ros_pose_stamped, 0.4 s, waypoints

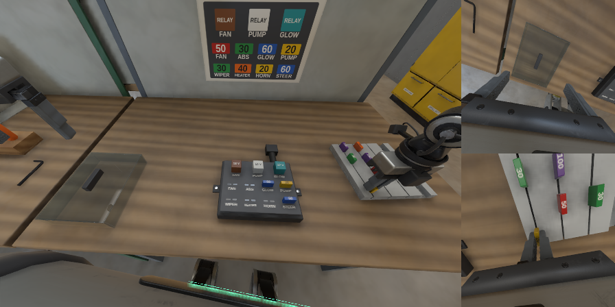R 382 -342 38, 0 0 -100, 19 -98 0, 8. L 270 411 224, 0 0 -100, 26 -97 0, 110. Base. Head 9 50. Camera 116 12 418, 64 10 -76, 16 -99 0
right_pose: {position: {x: 0.3822, y: -0.3417, z: 0.0380}, orientation: {x: -0.996, y: -0.094, z: 0.000, w: 0.002}}
right_gripper: {position: 0.0077}
left_pose: {position: {x: 0.2697, y: 0.4113, z: 0.2236}, orientation: {x: -0.991, y: -0.131, z: 0.000, w: 0.001}}
left_gripper: {position: 0.1100}
base: {forward: 0.0000, left: 0.0000, turn_left: 0.000}
head: {pan: 0.157, tilt: 0.866}

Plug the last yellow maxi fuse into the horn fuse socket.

right_pose: {position: {x: 0.3796, y: -0.3242, z: 0.0904}, orientation: {x: -0.992, y: -0.128, z: -0.001, w: 0.002}}
right_gripper: {position: 0.0000}
left_pose: {position: {x: 0.2698, y: 0.4113, z: 0.2235}, orientation: {x: -0.991, y: -0.131, z: 0.000, w: 0.000}}
base: {forward: -0.0001, left: 0.0000, turn_left: 0.000}
head: {pan: 0.156, tilt: 0.865}
